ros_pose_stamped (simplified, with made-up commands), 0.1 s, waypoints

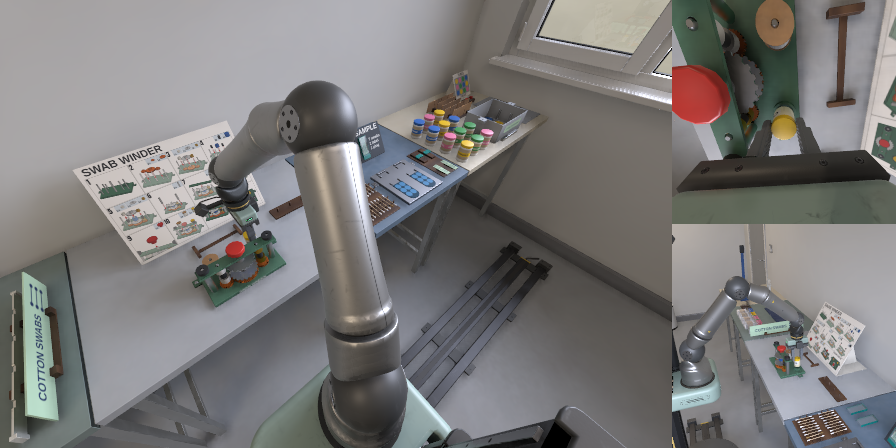R 555 -32 78, 0 0 -100, 100 -1 0, 34. Base. Camera -6 99 675, 53 -43 -73, -64 -77 0
pose: {position: {x: 0.5546, y: -0.0315, z: 0.0777}, orientation: {x: 0.710, y: 0.704, z: 0.001, w: 0.000}}
gripper: {position: 0.0337}
base: {forward: 0.0000, left: 0.0000, turn_left: 0.000}

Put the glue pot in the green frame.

pose: {position: {x: 0.5548, y: -0.0313, z: 0.0762}, orientation: {x: 0.708, y: 0.706, z: 0.001, w: 0.002}}
gripper: {position: 0.0319}
base: {forward: 0.0000, left: 0.0003, turn_left: 0.000}
